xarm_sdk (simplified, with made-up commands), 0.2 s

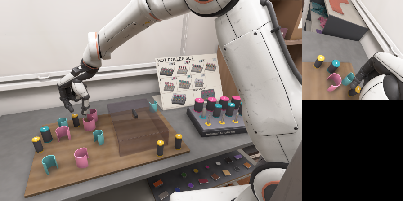R 547 491 153, -2 -2 -100, 47 88 -2, 24, tips 21 35 176, 22 99 178, 9 62 105, -14 57 94, -30 55 85. Base. Camera -115 283 540, 87 -12 -47, -13 -99 2
arm.set_servo_cartesian([546.7, 490.8, 153.1, -178.7, -0.3, 151.9])
arm.set_gripper_position(150)
arm.move_thumb(21.2, 35.0, 176.5)
arm.move_index(21.6, 99.1, 178.0)
arm.move_middle(8.9, 61.5, 105.1)
arm.move_ring(-14.0, 57.3, 93.6)
arm.move_little(-30.0, 55.4, 84.7)
base.move(0.0, 0.0, 0.0)

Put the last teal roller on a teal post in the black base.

arm.set_servo_cartesian([542.3, 559.3, 152.7, -179.6, -0.2, 151.0])
arm.move_thumb(21.4, 35.1, 176.5)
arm.move_index(21.4, 98.4, 177.9)
arm.move_middle(8.6, 62.0, 105.9)
arm.move_ring(-14.1, 57.4, 93.7)
arm.move_little(-30.4, 55.2, 84.8)
